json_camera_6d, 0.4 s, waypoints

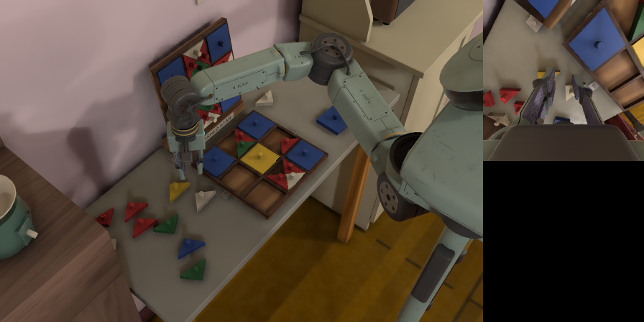R -126 17 1364, 2 63 78, 100 -8 4, 30. Base. Camera 1133, -1 -63 -77
{"arm": {"position": [-0.126, 0.017, 1.364], "rotation": [-0.087, -0.772, 0.630, 0.996, -0.077, 0.042], "gripper": 0.030}, "base": [0.000, 0.000, 0.000]}

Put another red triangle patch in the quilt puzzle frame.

{"arm": {"position": [-0.240, 0.114, 1.289], "rotation": [-0.182, -0.762, 0.622, 0.983, -0.148, 0.107], "gripper": 0.030}, "base": [0.000, 0.000, 0.000]}
